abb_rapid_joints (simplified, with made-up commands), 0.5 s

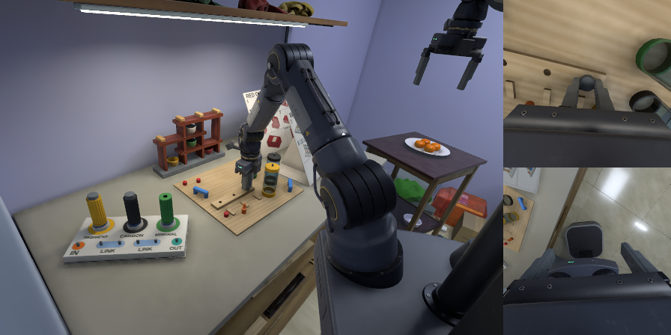R joints -40 26 -10 62 -13 102 30, 441 -64 486, 0 0 -100, 0 -100 0, 110. L joints 20 47 -20 87 -4 36 34, 457 454 36, 0 0 -100, 90 -44 0, 24. Torso joints 573. Base. Camera -374 374 603, 86 7 -50, 13 -99 8
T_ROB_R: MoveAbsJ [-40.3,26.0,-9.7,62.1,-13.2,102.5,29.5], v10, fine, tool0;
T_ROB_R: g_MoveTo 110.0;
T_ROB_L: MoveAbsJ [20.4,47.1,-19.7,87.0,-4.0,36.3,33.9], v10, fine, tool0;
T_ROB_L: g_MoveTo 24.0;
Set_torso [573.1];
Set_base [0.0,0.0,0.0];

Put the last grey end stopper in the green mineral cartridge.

T_ROB_L: MoveAbsJ [19.1,43.1,-19.9,87.9,-5.1,39.5,34.6], v80, fine, tool0;
T_ROB_L: g_MoveTo 15.8;
